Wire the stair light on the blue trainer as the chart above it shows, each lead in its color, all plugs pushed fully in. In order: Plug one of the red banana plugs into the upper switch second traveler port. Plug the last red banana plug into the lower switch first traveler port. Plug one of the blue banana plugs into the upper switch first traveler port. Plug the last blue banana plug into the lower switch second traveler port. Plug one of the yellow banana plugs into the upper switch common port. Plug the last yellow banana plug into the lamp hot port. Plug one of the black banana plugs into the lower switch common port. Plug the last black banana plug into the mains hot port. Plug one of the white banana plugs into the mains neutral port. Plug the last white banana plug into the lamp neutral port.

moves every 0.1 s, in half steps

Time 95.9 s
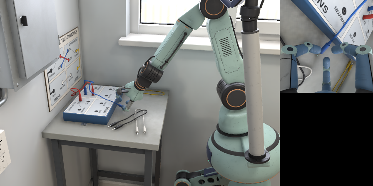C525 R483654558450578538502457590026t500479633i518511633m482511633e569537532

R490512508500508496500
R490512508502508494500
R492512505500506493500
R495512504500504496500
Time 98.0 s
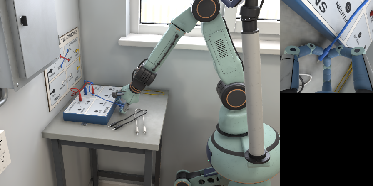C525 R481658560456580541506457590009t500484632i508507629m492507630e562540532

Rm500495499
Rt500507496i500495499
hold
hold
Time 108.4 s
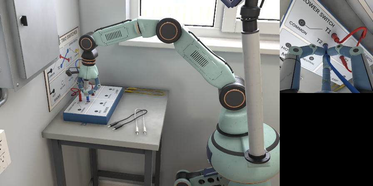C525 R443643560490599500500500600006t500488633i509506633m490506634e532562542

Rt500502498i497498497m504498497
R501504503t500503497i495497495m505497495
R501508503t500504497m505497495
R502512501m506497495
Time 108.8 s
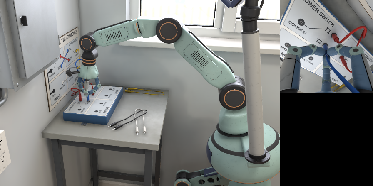C525 R443643560490599500500500600006t500488632i509505633m491506633e532562542

R500516500t500505497i494496495
R500520500i493496495m507496495
R500524500i492495494m507495495
R500526500t500506497i491495494m508494495
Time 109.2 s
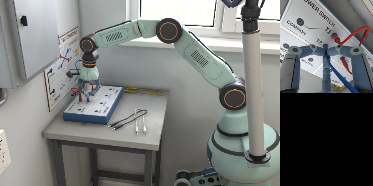C525 R443645560489599500500500600006t500488631i509506632m491506632e532563542

R500524500
Rt500507496i490494493m510494493
hold
Rt500508496i488493492m511493492
hold
Rt500509495i487493491m513492491
R500512500
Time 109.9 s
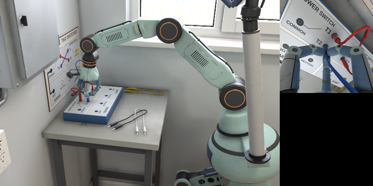C525 R443646560489599500500500600007t500488631i509505632m491506632e532563542

R500504500t500510495i486492490m514492490
R500500500
R498500499t500508495i488493492m511493492
R498500499t500503498i496498497m504497497
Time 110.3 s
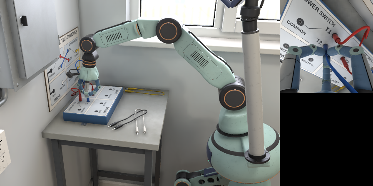C525 R443645560490599500500500600006t500488632i509505633m491506633e532563542

Rt500499499i501500499m499500499
R500500500t500496499i503502499m497502499
Rt500494500i505503500m495503500
Rt500484501i516509500m484509500
Rt500481506i524514512m476514512
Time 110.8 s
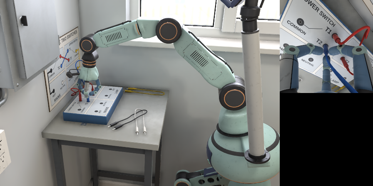C525 R443645560490599500500500600019t500481632i515508632m485509632e532563542

Rt500479511i520512511m480511511
Rt500485510i514508509m486508509
hold
Rt500496503m498501501
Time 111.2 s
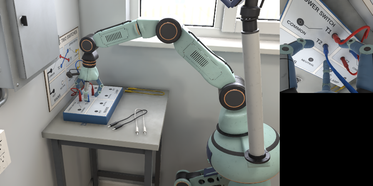C525 R443645560490599500500500600063t500461642i534520643m466520643e532563542

Rt500497501
Rt500500499
Rt500500499
hold
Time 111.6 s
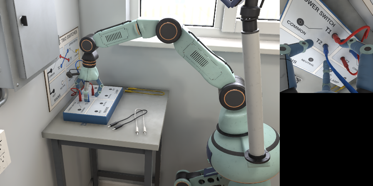C525 R443645560490599500500500600066t500459643i536521643m464521644e532563542

R500498500
R500496500
R502488501499500502500
R507480504500500504500
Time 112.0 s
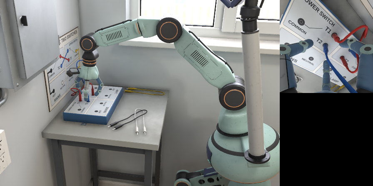C525 R443643560489599500500500600067t500458643i536521643m464521644e532562542

R518470509502500511500
R529462514505500515500
R541454521506500520500
R547450527506500525500
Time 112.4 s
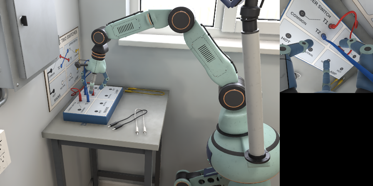C525 R450635564476597503500496600067t500458643i536521643m464521644e543552541

R554444530506502528500
R556444531508500529500
R551454532509490515500
R544468535512478500500
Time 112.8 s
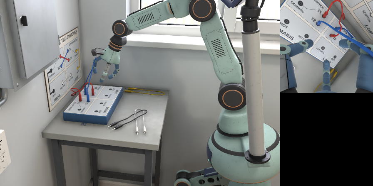C525 R461624571461592507496490599066t500458643i535519643m464521644e562540538

R536480537520462494500
R536484537529448495500
R534488536534442498500i503504500
R532496535537442502500
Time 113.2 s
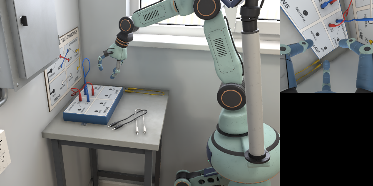C525 R469622579461591512457471585066t500458643i535520643m464521644e567538537

R527512532535442501500i501501500
R526516531536444499500
R526516533537444495500
R526518533535442489500t500503497i495497493m505497493
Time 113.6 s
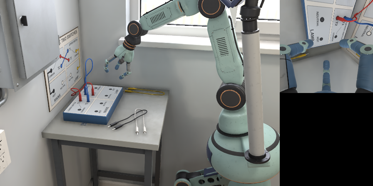C525 R474625586457588518426454549067t500458643i536521643m465521643e571537536

R523520534532444483500t500509493i489494489m510494489
R522522536531444477500t500512489i490494490m510494490
R522522533527444469500t500511492i491494495m509495495
R520520532521446466500i492495498m508495498
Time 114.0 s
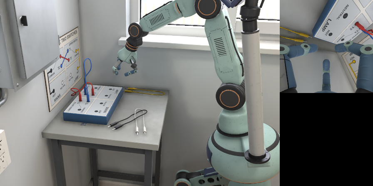C525 R479629593464591520408462508042t500470634i525515633m475514633e569538538

R518522531516446463500i495497500m505497500
R517522530514446459500t500502500i496498500m504498500
R515524529511446460500t500505500m502499500
R516526527509446460500t500499499i497498499m503498499
